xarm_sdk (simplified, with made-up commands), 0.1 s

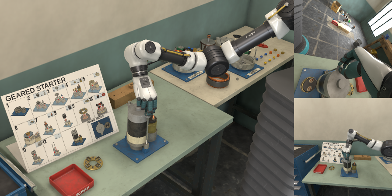R 527 -309 207, 1 1 -100, 13 99 1, 1, tips 15 39 124, 24 56 125, 6 54 125, -10 43 56, -22 41 51. Base. Camera 1203 754 1107, -44 -70 -56, -86 50 5
arm.set_servo_cartesian([527.1, -309.1, 206.8, 179.6, 0.3, 172.4])
arm.set_gripper_position(10)
arm.move_thumb(15.2, 38.5, 123.7)
arm.move_index(23.9, 55.6, 125.5)
arm.move_middle(5.6, 53.7, 125.0)
arm.move_ring(-10.0, 43.0, 55.6)
arm.move_little(-21.7, 41.5, 51.0)
base.move(0.0, 0.0, 0.0)

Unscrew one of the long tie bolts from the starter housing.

arm.set_servo_cartesian([527.4, -308.3, 206.9, 179.6, 0.2, 171.4])
arm.set_gripper_position(0)
arm.move_thumb(15.2, 39.5, 123.7)
arm.move_index(24.9, 55.6, 125.5)
arm.move_middle(5.6, 52.7, 125.0)
arm.move_ring(-10.3, 42.5, 55.7)
arm.move_little(-21.3, 41.5, 51.0)
base.move(-0.1, 0.1, 0.0)
